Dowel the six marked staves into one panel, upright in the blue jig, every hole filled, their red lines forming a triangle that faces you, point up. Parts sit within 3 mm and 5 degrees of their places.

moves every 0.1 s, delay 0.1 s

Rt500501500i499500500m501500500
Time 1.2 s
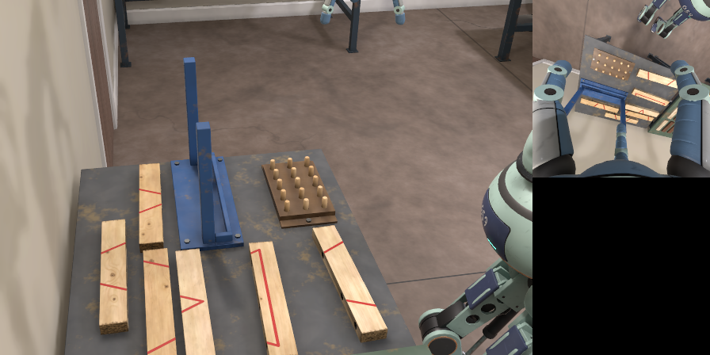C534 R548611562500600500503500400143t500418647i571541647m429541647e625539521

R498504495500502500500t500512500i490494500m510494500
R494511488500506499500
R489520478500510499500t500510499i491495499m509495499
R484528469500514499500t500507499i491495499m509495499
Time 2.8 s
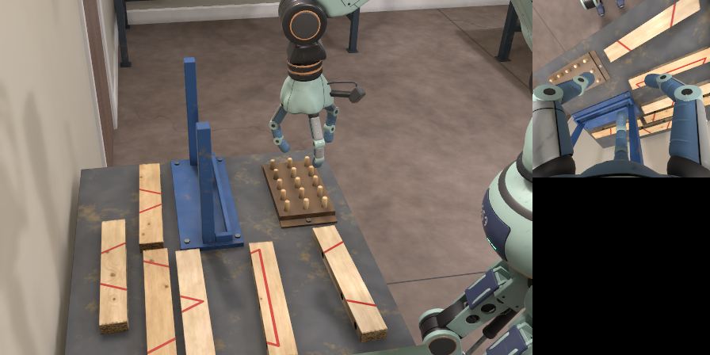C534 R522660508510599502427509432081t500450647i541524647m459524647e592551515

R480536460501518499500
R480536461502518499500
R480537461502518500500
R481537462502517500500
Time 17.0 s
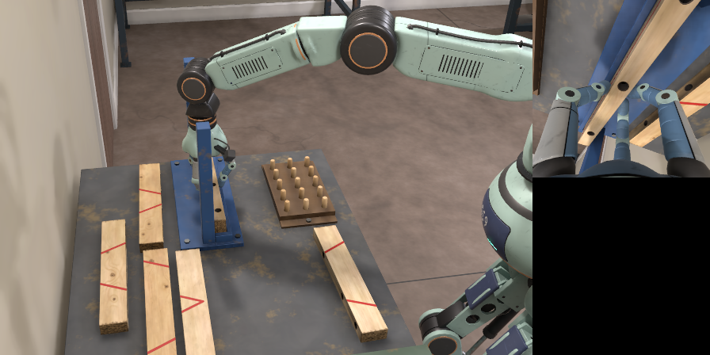C534 R472707552504600502402504481021t500475647i512510643m490510643e550615535

hold
R500499500i499493498m501492498
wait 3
Rt500512496i498495498m502494498
R500501500t500506498i500497499m501496499
R499501500t500499500i501500500m499500500
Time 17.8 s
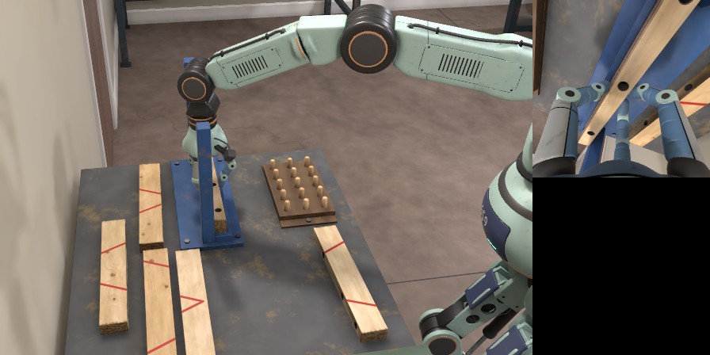C534 R472707552504600502402504481021t500475647i512510643m490510643e550615534

R499501500t500498500i502501500m498501500
Rt500496499i504502500m496502500
Rt500495500i509504502m489505502
Rt500495500i510504503m488504503
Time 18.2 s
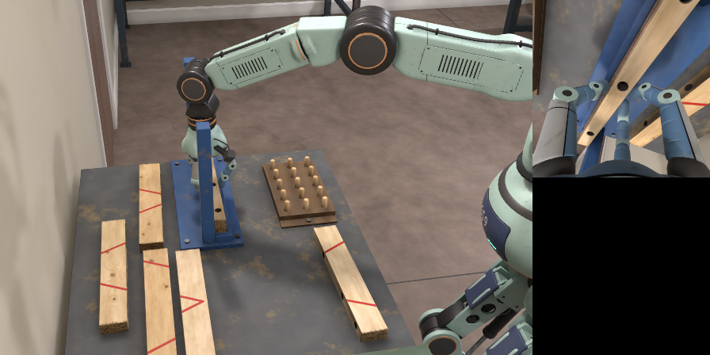C534 R472707552504600502402504481028t500471646i515511643m487511643e550615535

Rt500499500i509503502m490503502
Rt500502500i506501502m494501502
hold
Rm498500501
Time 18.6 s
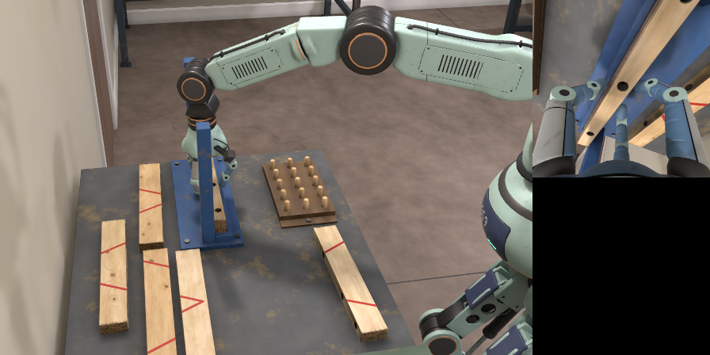C534 R472707552504600502402504481043t500469647i525515646m476515646e550615535

R500499500
R500498500
R500491500
R500482500
R505479499499499500500
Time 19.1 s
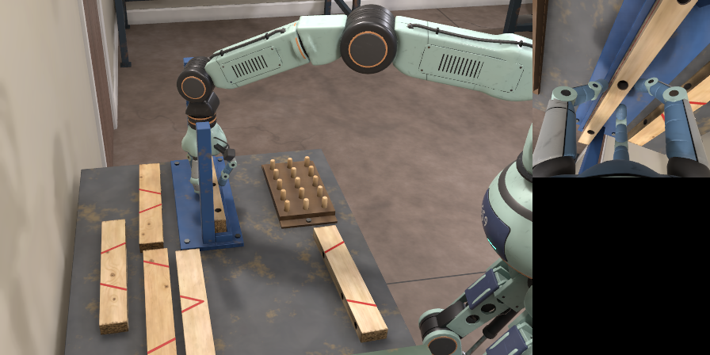C534 R472706552504600502402504481043t500470647i526515647m475515647e550614534

R512482497498496500500
R525486493498491502500
R540491489497486503500
R550494486496483503500
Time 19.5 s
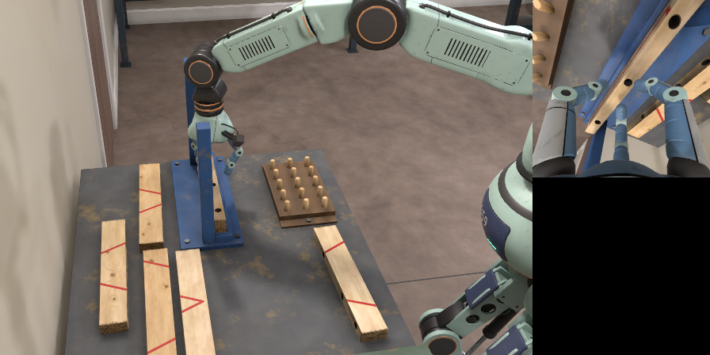C534 R479698550501600500404501471043t500470647i526515647m475515647e557593533

R555498485495482503500
R555502485496482504500
R554503485497482504500
R546504486497484503500
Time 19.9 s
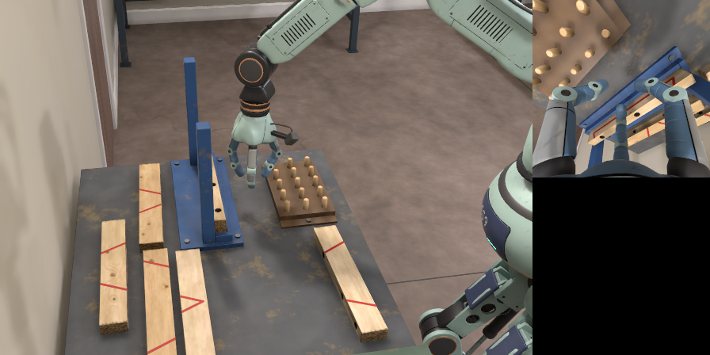C534 R499697544496600494414494450043t500470647i526515647m475515647e566577532

R535506490498488502500
R522510494499492501500
R510513497
R503511499
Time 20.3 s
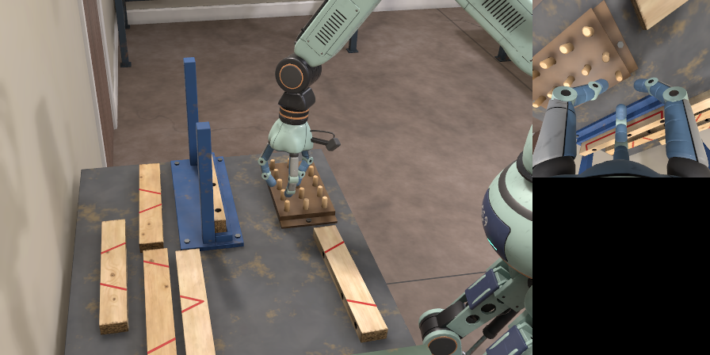C534 R515699540492599491425488435043t500470647i526515647m475515647e572569531

hold
R500501500
hold
hold
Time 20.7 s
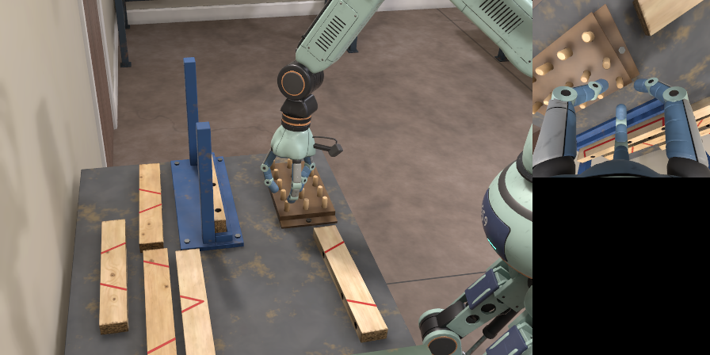C534 R516702539493599490426488434043t500470647i526515647m475515647e571570532

R499503499
R499509499
R499509499
R499505499
hold
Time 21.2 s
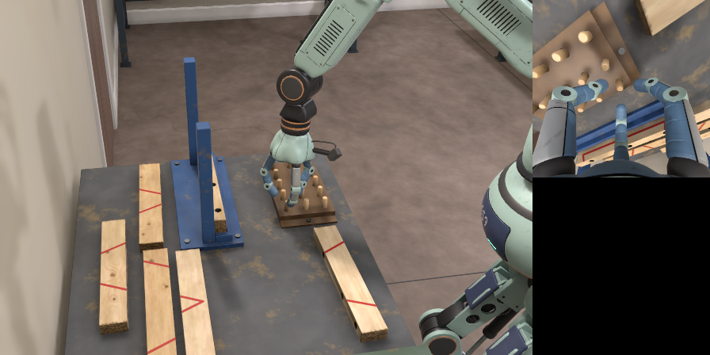C534 R515705539493599490426489434043t500470647i526515647m475515647e569572532

hold
R501501500t500501500i499499500m501499500
R500506500t500512500i489494500m511494500
R500510500
R500511500t500512500i489494500m511494500
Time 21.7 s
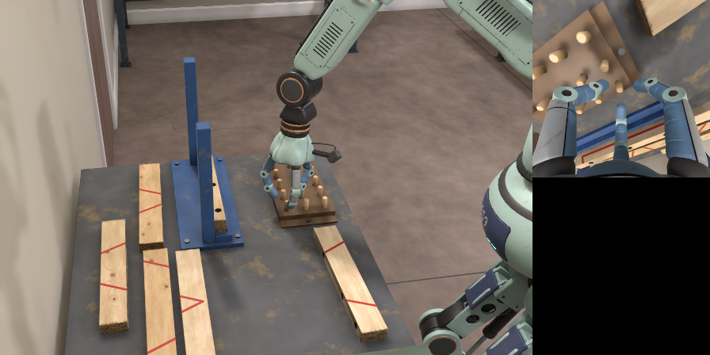C534 R515706539493599490426489434038t500473647i523513647m477513647e569573532

R500510500t500502499i497498499m503498499
R500506500t500506497i492495496m508495496
R500502499t500502499i498499499m502498499
Rt500506498i493496497m507496497
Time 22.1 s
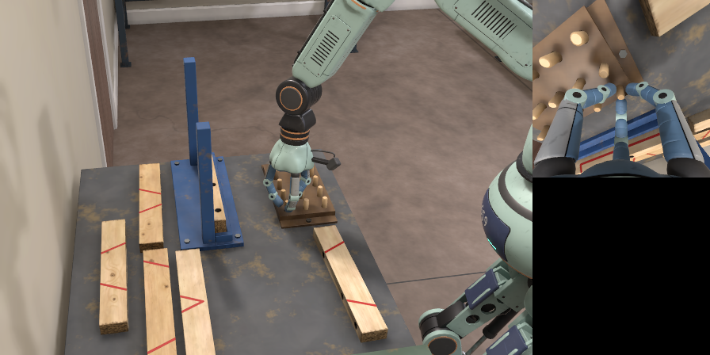C534 R515710539493599490426489434016t500484646i513508646m487508646e567576532

Rt500509496i489494494m511494494
Rt500511495i486492492m514492492
Ri488493493
Rm512493493
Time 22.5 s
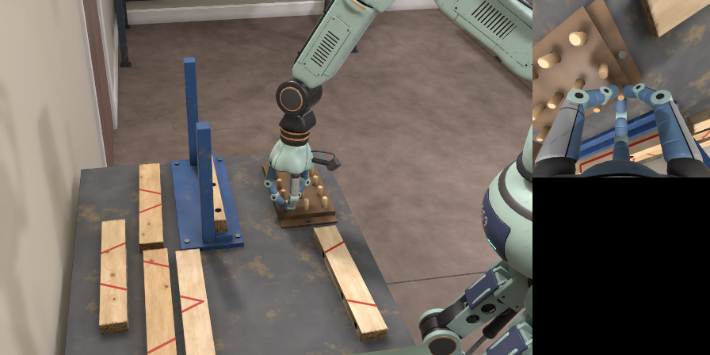C534 R515711539493599490426489434007t500487645i510505644m490505644e567576532

R500498500
R500491500
R498483500499499500500
R489481496499497500500
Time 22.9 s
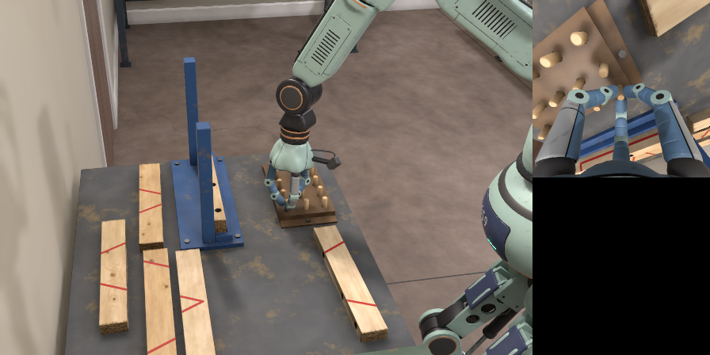C534 R515709539493599490426489434007t500488645i509505644m491505645e568574532

R478482492498495501500
R464482487497492502500
R453480484496490502500
R450481482496490502500
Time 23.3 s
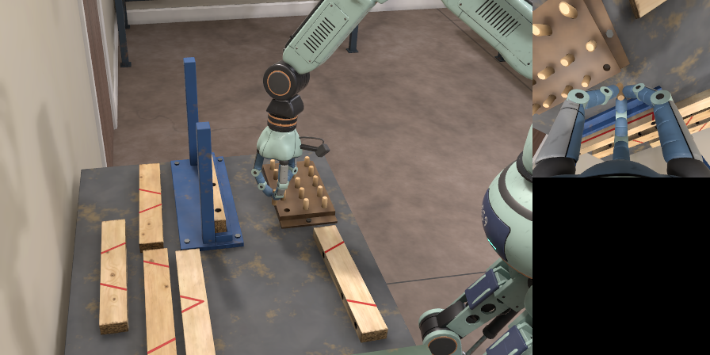C534 R506700535493599487431485429007t500488645i509505644m491505645e568574530

R451482482496490502500
R458486484497491502500
R468493488497493502500
R481502492498496502500
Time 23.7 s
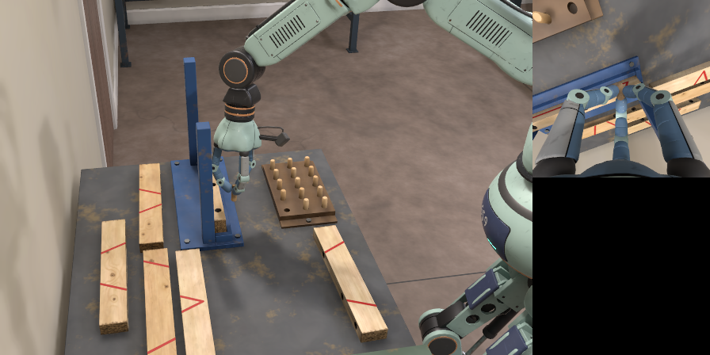C534 R485693527493598481443481421007t500488645i509505644m491505645e561582528

R491508496
R496506499
hold
R500500500
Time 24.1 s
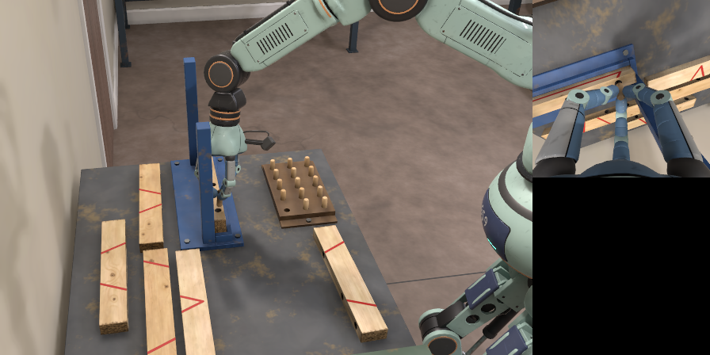C534 R480695525493598479446479419007t500488645i509505644m491505645e558588528

hold
Rt500508496i490494494m510493494
R499503500t500507497i492495496m508494496
R498507500t500506498i494496497m506495497
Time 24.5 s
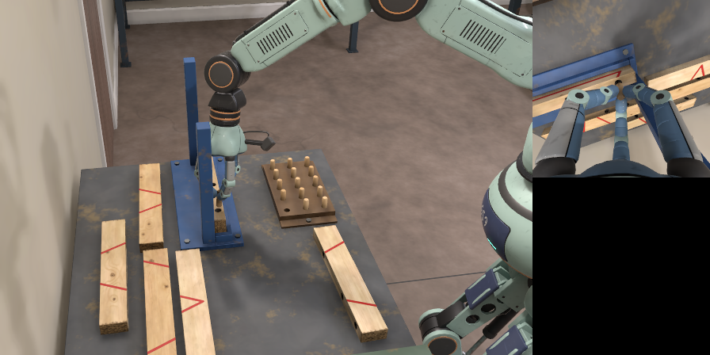C534 R480695525492597479446478419008t500487645i510505644m490505645e558588528

R499509500t500505498i495497498m505496497
R500509499t500504498
R499508498i496498498m504496498
R499507497m504497498
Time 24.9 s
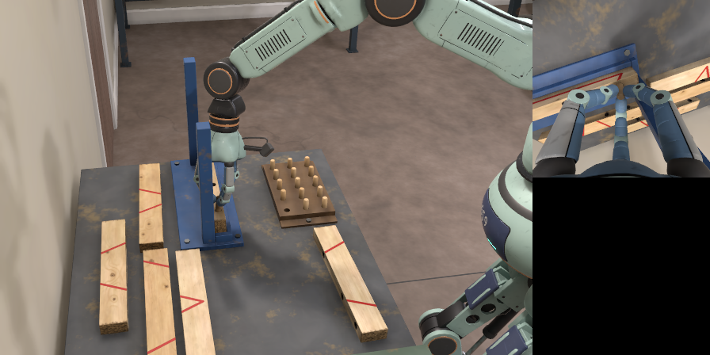C534 R479698525492597479446478419008t500487646i510506645m490505645e557590528

R499507498m503497498
R499507499t500504498i497498498
R500505499
hold
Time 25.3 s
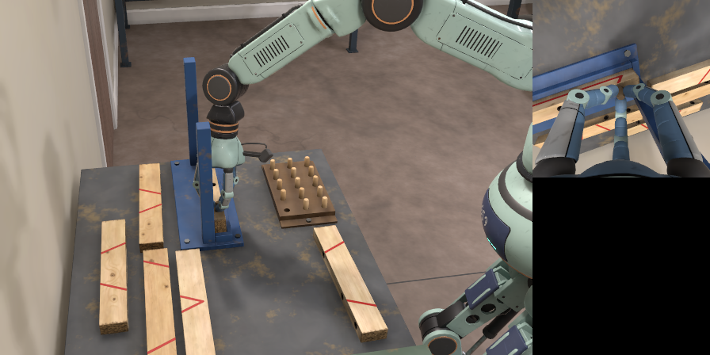C534 R479701524492597479446478419009t500487645i510506645m490505645e556592527

Rt500503499
hold
Rt500502499i498498499m503498498
R500501500t500501500i499499500m501499500
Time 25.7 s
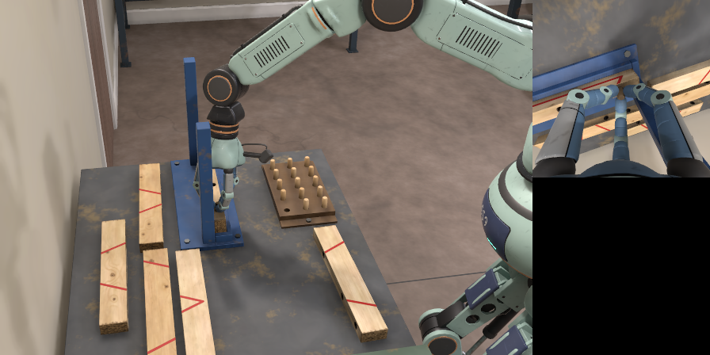C534 R479701524492597479446478419009t500487645i510506645m489505645e556592527

Rt500499500i501501500m499501500
Rt500497500i503502500m497501500
Rt500494500i504502500m496502500
Rt500490501i507503500m492504500
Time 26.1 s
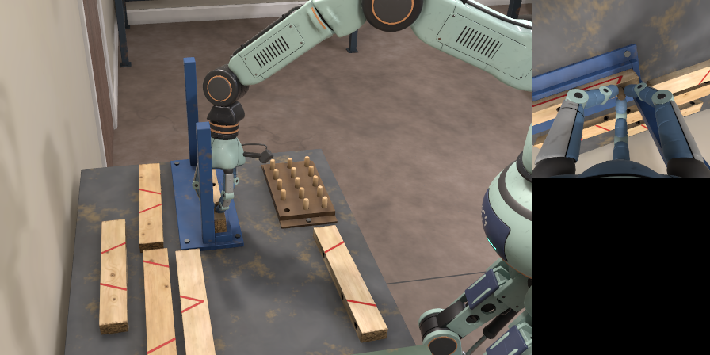C534 R479701524492597479446478419013t500486644i512508645m487507646e556592527

Rt500489502i506503501m494504501
Rt500489503
Rt500490503
Rt500490503
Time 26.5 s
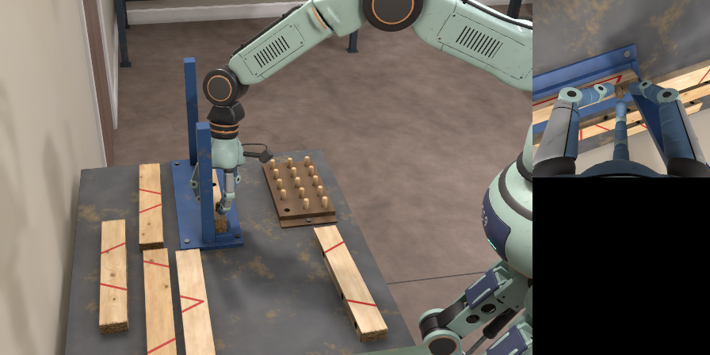C534 R479701524492597479446478419026t500480644i518511646m481510646e556592527

R500501500t500490503i501501500
R500500500t500491504
R500498501
R500491501
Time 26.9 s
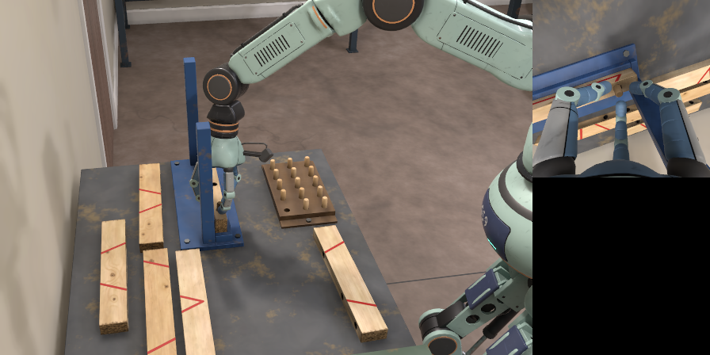C534 R479700524492598479446478419030t500475646i519511646m481511646e557591527

R501484503500499500500
R505484510501497500500t500504499
R511490520503495501500t500507498
R518496534506491501500
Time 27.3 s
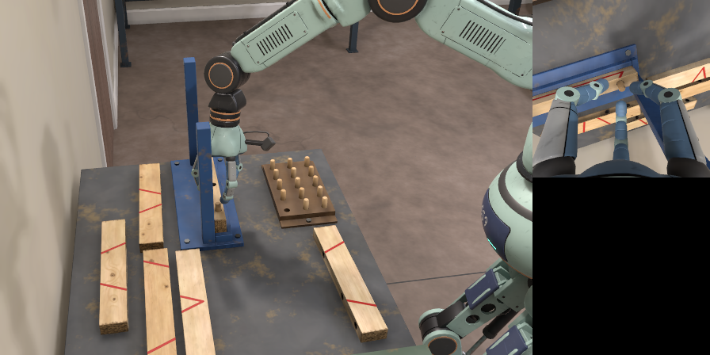C534 R481695528492598481449480416031t500474648i519511646m481511646e559586529

R523501545508488501500t500504499
R525504550509487501500
R526505552509486500500
R526504551509486499500
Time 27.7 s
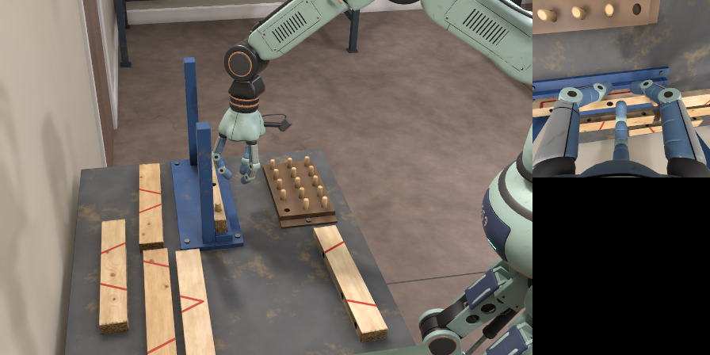C534 R490695547493599490464488407029t500477647i519511646m481511646e563582534

R526505551509486499500
R525506550509487499500
R524507547508488499500
R519508537507490499500
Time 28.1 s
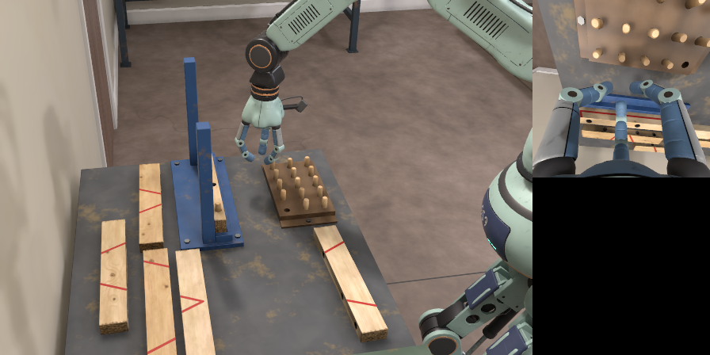C534 R502698569495600501484500401029t500478647i519511646m481511646e566579542

R513509527505492499500
R507513514503496499500
R503514506
R501509501501500500500
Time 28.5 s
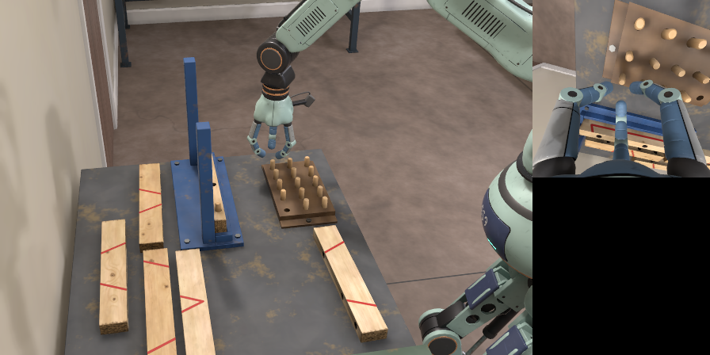C534 R507703579496600506494506400029t500478647i519511646m481511646e567580547

R500504500
hold
hold
R501507501t500506500i496497500m505497500
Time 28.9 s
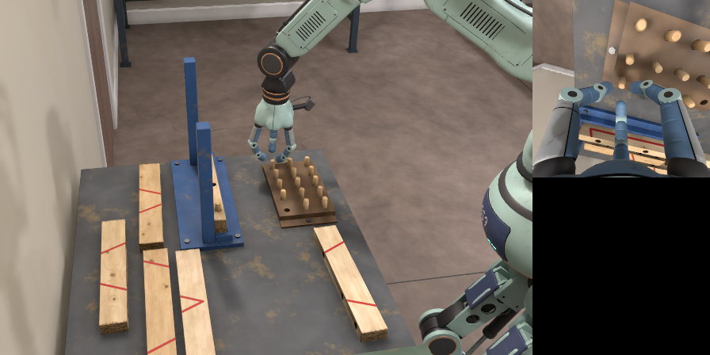C534 R507704580495600507494507400029t500478647i519511646m481511646e566582547

R503514501t500503500i499499500m502499500
R503514501t500505498i493496497m507496497
R501511500t500505500i496498500m504498500
R500506500
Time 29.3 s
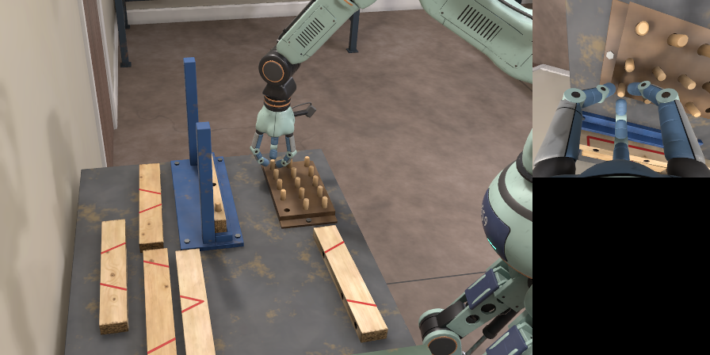C534 R508709580496600507494507400018t500483646i515509645m486508645e565584548

Ri499499502m502499502
Rt500503500i497498500m503498500
R500498500t500501500i498499500m501499500
R500491500t500506497i493496496m507496496
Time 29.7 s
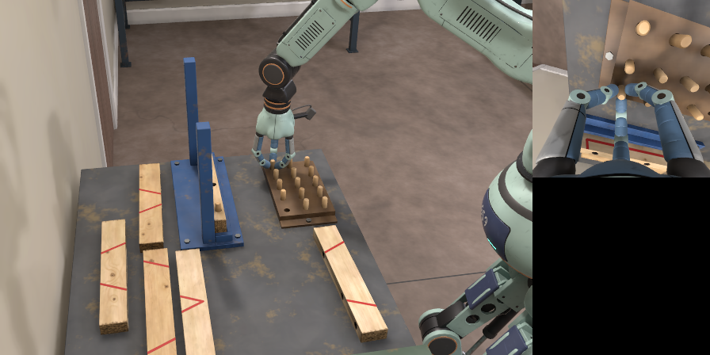C534 R508710580495600507493507400011t500487647i513507647m489506647e565585548

R498483500t500510495i488493493m513493492
R488481499t500513494i485491491m516491490
R475482497t500511494
R460482495
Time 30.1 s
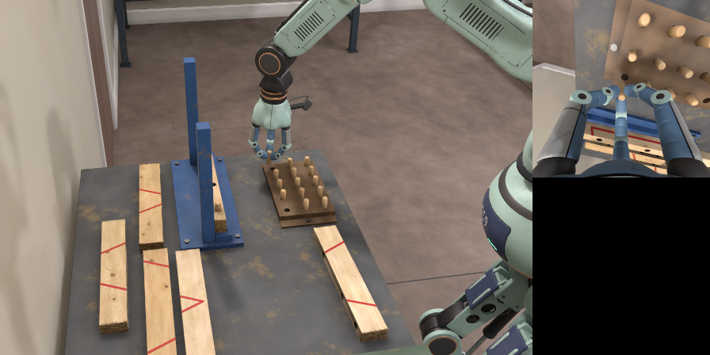C534 R504703580495600507493507400007t500490646i511506645m491505645e566582547

R448481494
R443480494
R445482494
R453487496
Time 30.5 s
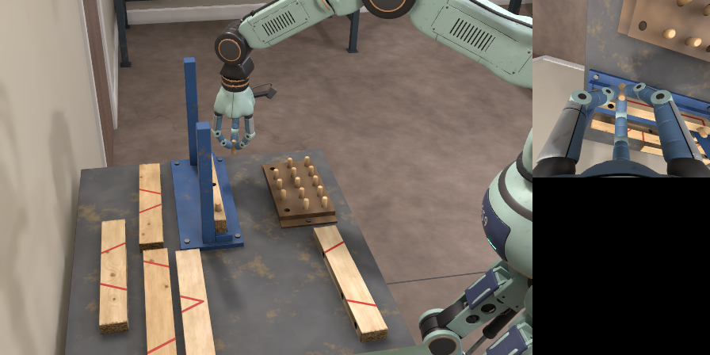C534 R482695577496600507493507400007t500490645i511506645m491505645e560593545

R464494498
R478502501
R489508501
R495507501
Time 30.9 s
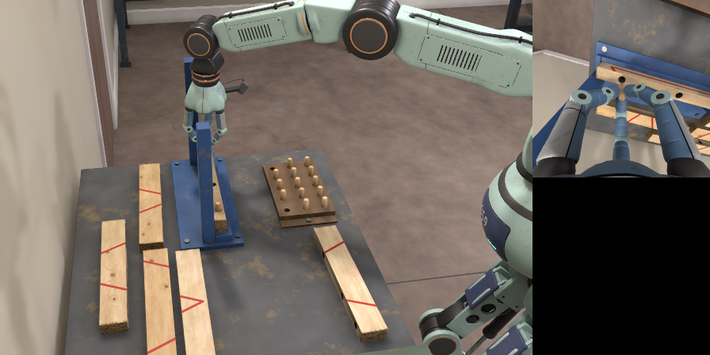C534 R469694576496600507493507400007t500490645i511506645m491505645e553615545

hold
hold
hold
R503504501t500508496i488493494m511494494
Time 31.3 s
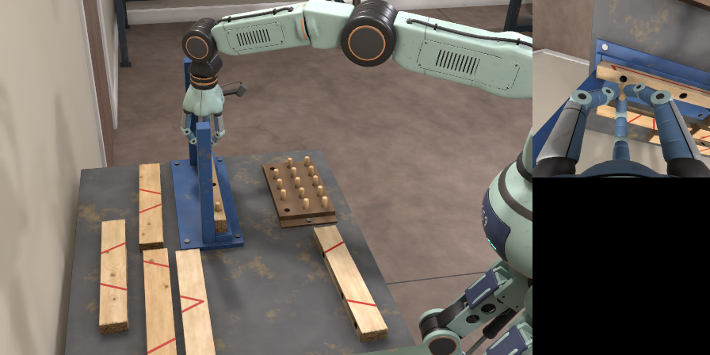C534 R468694576496600507493507400007t500490645i511506645m491505645e552616545

R505507501t500507497i490494495m510495495
R504508501t500506497i491495495m508496495
R502508501t500505498i492496496m508496496
R500509501i493496496m507496497
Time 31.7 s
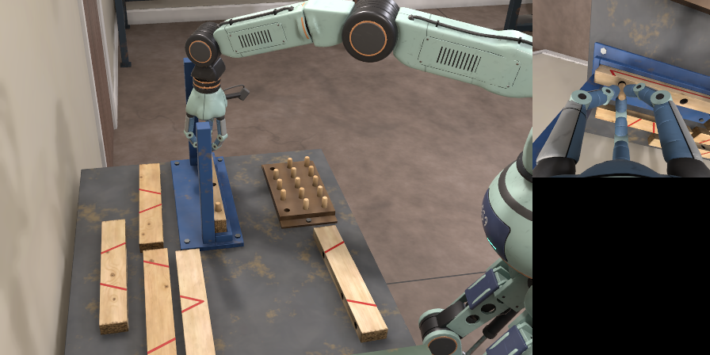C534 R470697577495600507493507400008t500489646i511506646m490505646e553614545

R499508501t500505498m506497497
R499508501i494497497
R500508500t500505498
R500506500t500504498
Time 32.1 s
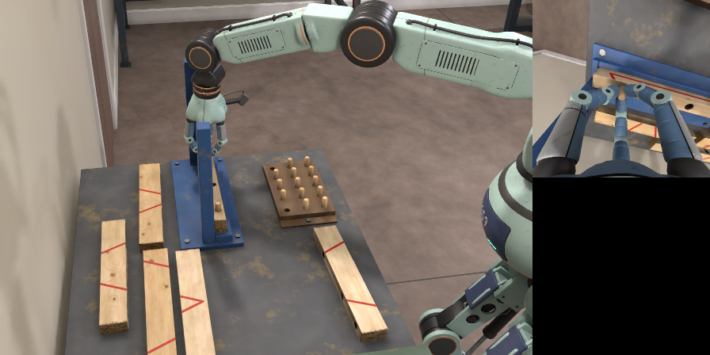C534 R469701577495600507493507400008t500489646i511507646m490506646e552617546

Rm506497497
hold
Ri495497497
Rt500503498i496497498m504498498
Rt500501499i499499499m501499499
Rt500499500i501501500m499501500
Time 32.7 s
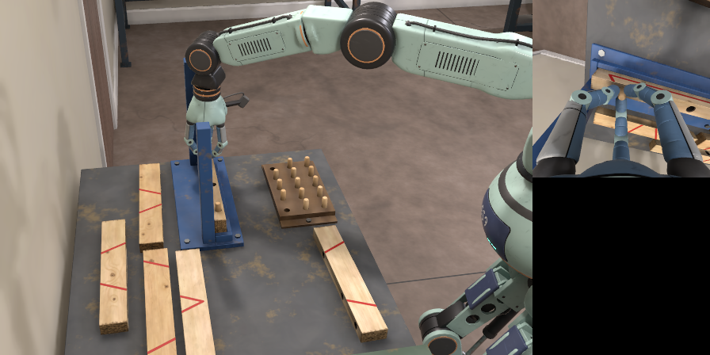C534 R469702577495600507493507400008t500489646i511507646m490506646e552618546

Rt500497500i503502500m497502500
Rt500495500i505503500m496503500
Rt500490500i509505501m492505500
Rt500492500i510506501
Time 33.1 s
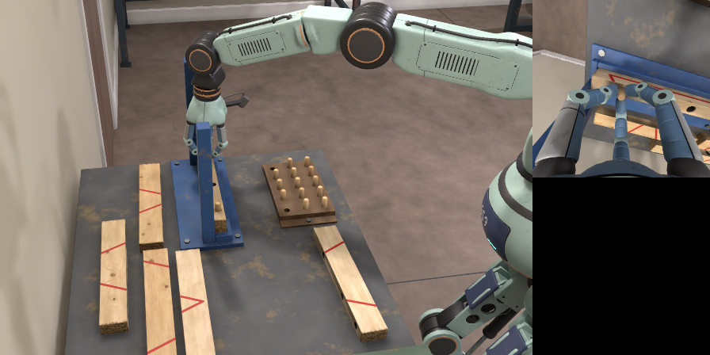C534 R469702577495600507493507400014t500485646i513508645m487507646e552618546

Ri510505502
Ri509505502
hold
R500500500
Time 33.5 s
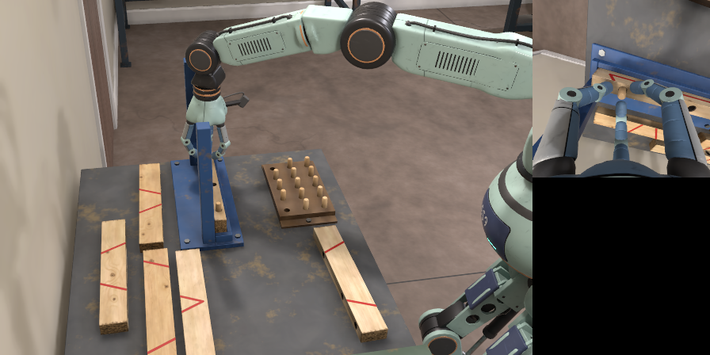C534 R469701577495600507493507400030t500478646i521512646m481511646e552618546

R500499500
R500497500
R500491500i497498500
R501485499i494497500
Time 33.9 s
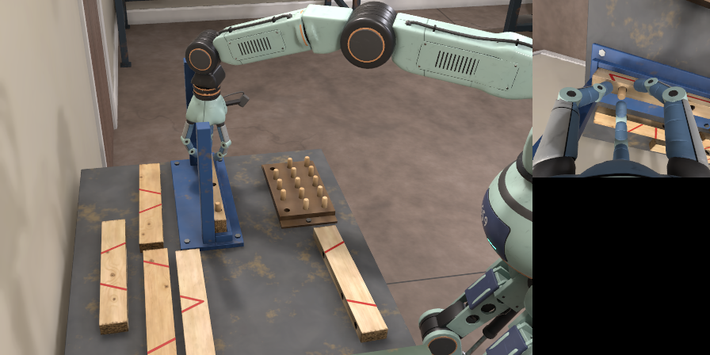C534 R469701577495600507493507400034t500477646i526515647m480511646e552617546

R507485497500501500500
R515488495499502500500
R529494493498505499500
R542500492497508498500
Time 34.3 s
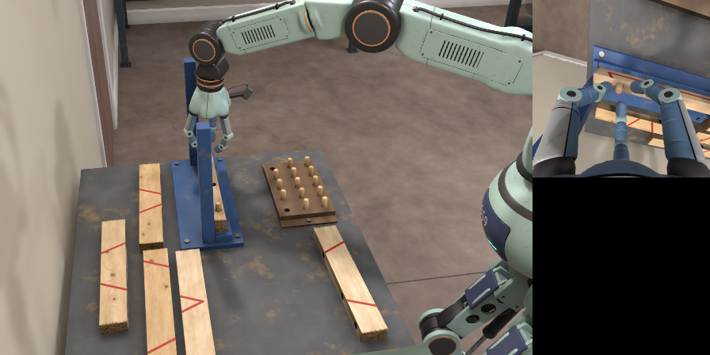C534 R474695576495600506491506401030t500477646i520512647m480511646e556601544

R550505491497509498500
R553508491497510498500
R550509492497509498500
R545509493497508498500
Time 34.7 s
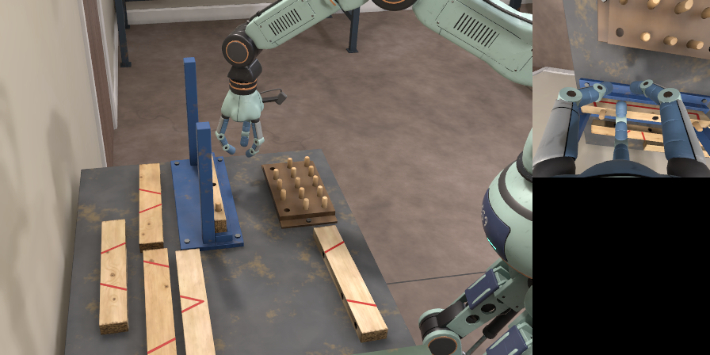C534 R493697572498600503479503402030t500477646i520512647m480511646e562586544

R535508495498507498500
R525509496499505498500
R514511498499502499500
R505512499
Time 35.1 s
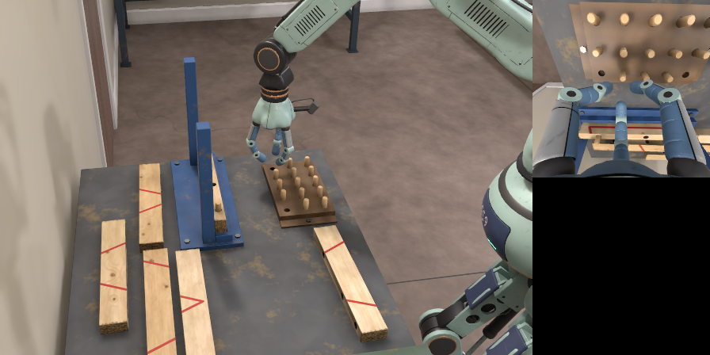C534 R508700570499600501469500405030t500477646i520512647m480511646e567578543

R501508500
R500503500
hold
hold
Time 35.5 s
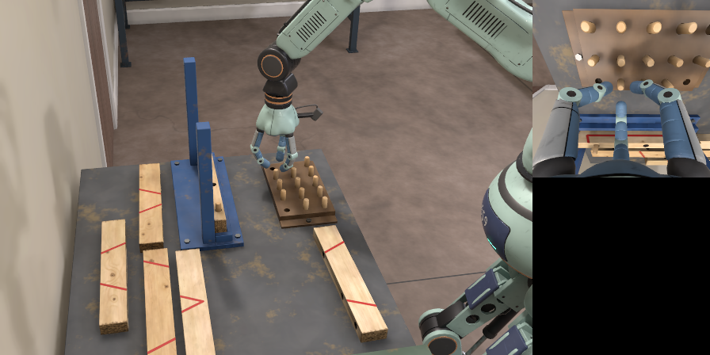C534 R510704570500600500469500405030t500477646i520512647m480511646e567580544

R499508500t500505501i494496500m504498501
R499515500t500511501i490494500m510495501
R499515499t500504500i498498499m503498500
R499510500t500505497i492495496m508495496
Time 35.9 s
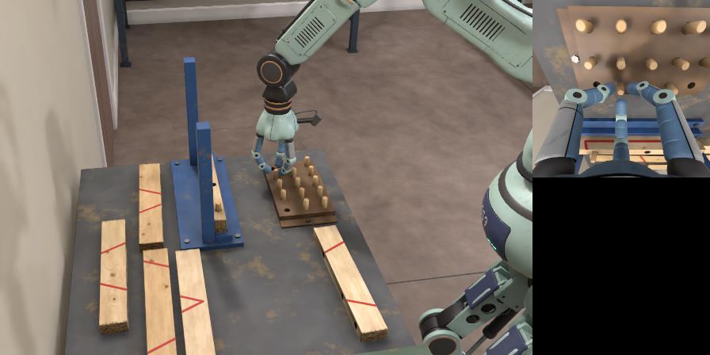C534 R510708570500600500469500405017t500484647i514508647m485509648e565582545

R500506500t500503499i497498499m504498499
Rt500506499i493496498m507496498
Rt500509497i490494495m510494495
R500499500t500512494i485492491m515491491
